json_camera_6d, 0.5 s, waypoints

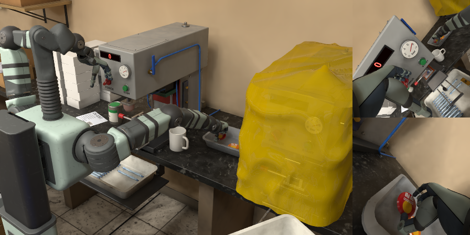R 214 89 1785, 17 73 67, 56 -63 54, 30, tips 13 11 92, 13 70 92, 5 37 53, -8 36 47. L -299 -144 1488, 0 89 45, -60 36 -72, 81, tips 13 10 103, 18 -89 104, 3 -89 105, -11 -90 102. Camera 1028, 0 -89 -45
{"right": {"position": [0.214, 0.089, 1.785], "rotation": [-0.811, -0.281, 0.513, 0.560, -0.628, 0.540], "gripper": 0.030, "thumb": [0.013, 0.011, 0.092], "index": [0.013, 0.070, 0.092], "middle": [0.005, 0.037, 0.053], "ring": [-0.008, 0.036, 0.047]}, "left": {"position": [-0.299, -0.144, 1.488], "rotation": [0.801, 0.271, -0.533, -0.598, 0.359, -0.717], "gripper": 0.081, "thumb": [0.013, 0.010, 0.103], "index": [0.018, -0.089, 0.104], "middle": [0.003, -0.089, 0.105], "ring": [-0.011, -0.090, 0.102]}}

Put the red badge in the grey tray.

{"right": {"position": [0.214, 0.112, 1.796], "rotation": [-0.811, -0.279, 0.515, 0.560, -0.625, 0.544], "gripper": 0.016, "thumb": [0.013, 0.022, 0.089], "index": [0.015, 0.058, 0.089], "middle": [0.005, 0.038, 0.054], "ring": [-0.008, 0.036, 0.048]}, "left": {"position": [-0.300, -0.144, 1.488], "rotation": [0.802, 0.270, -0.533, -0.598, 0.360, -0.716], "gripper": 0.081, "thumb": [0.013, 0.010, 0.103], "index": [0.018, -0.089, 0.104], "middle": [0.003, -0.089, 0.105], "ring": [-0.011, -0.090, 0.102]}}
